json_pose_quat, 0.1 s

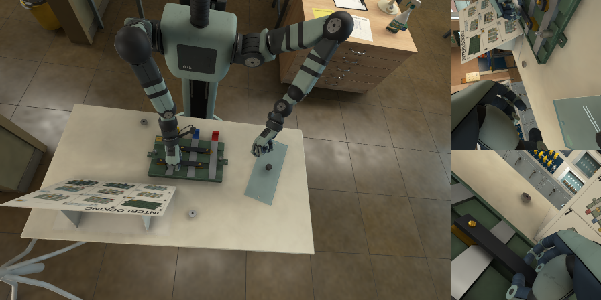R 463 -32 29, -1 20 -98, 100 0 -1, 8, tips 14 24 91, 15 52 92, 5 38 53, -8 36 47. L 430 303 127, 57 30 -77, -47 88 0, 18, tips 14 -18 91, 14 -61 92, 5 -36 62, -8 -34 55. Base. Camera 786 62 923, -41 10 -91, -5 99 13
{"right": {"position": [0.463, -0.032, 0.029], "rotation": [0.075, -0.705, -0.702, -0.065], "gripper": 0.008, "thumb": [0.014, 0.024, 0.091], "index": [0.015, 0.052, 0.092], "middle": [0.005, 0.038, 0.053], "ring": [-0.008, 0.036, 0.047]}, "left": {"position": [0.430, 0.303, 0.127], "rotation": [0.331, -0.229, 0.912, 0.081], "gripper": 0.018, "thumb": [0.014, -0.018, 0.091], "index": [0.014, -0.061, 0.092], "middle": [0.005, -0.036, 0.062], "ring": [-0.008, -0.034, 0.055]}, "base": [0.000, 0.000, 0.000]}

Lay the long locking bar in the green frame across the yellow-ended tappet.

{"right": {"position": [0.463, -0.032, 0.025], "gripper": 0.000, "thumb": [0.015, 0.033, 0.086], "index": [0.017, 0.041, 0.086], "ring": [-0.008, 0.036, 0.046]}}
